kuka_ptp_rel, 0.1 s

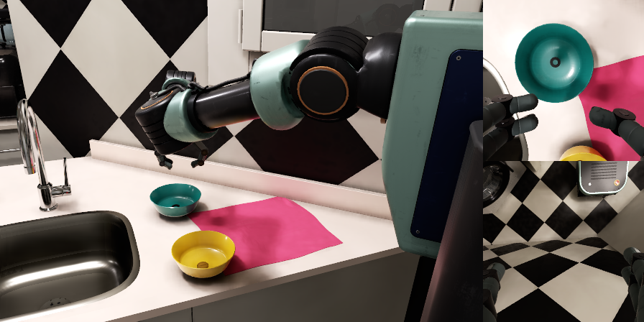R joints -21 136 122 -60 49 119, 411 -361 299, 0 0 -100, 0 100 0, 126, tips 0 -75 146, 12 74 147, -12 74 147. L joints 13 65 64 -120 89 -84, 419 691 163, 3 5 -100, 48 -88 -3, 50, tips 0 34 131, 12 -33 132, -12 -33 132. Torso joints 898. Camera -446 142 627, 84 36 -40, 40 -92 2

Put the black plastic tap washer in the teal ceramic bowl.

END
